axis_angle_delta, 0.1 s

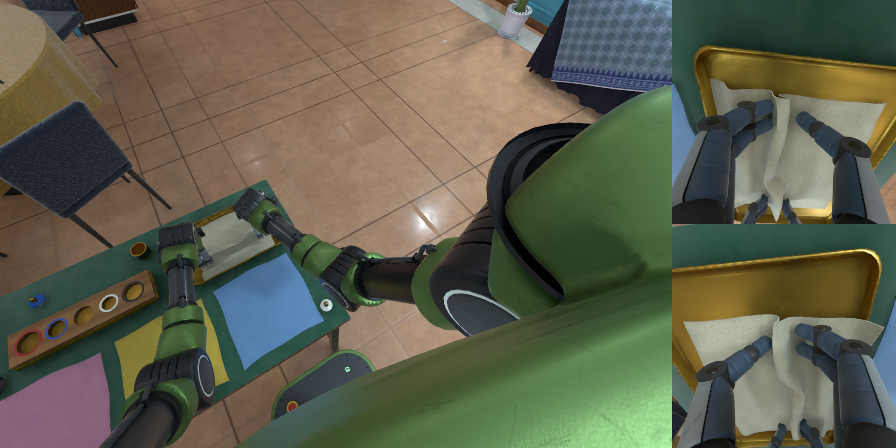R 642 -80 21, 0 0 -100, -100 1 0, 24, tips 0 -21 145, 12 20 146, -12 20 146. L 644 111 21, -1 0 -100, 100 -1 -1, 24, tips 0 22 146, 12 -19 146, -12 -19 146. Base. Head -32 60. Camera 89 -35 902, 42 -27 -87, -53 -85 0

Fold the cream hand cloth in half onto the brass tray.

right position: 0.0 0.0 -0.2; rotation: -0.09 0.99 -0.05 0.3; gripper: 0.0; thumb: 0.0 2.4 -1.0; index: 0.0 -1.8 -0.6; middle: 0.0 -1.8 -0.6
left position: -0.2 0.0 -0.4; rotation: 0.09 0.98 0.18 0.5; gripper: 0.0; thumb: 0.0 -2.1 -1.0; index: 0.0 1.6 -0.6; middle: 0.0 1.7 -0.6
base: 0.0 0.0 0.0
head: 0.1 0.0
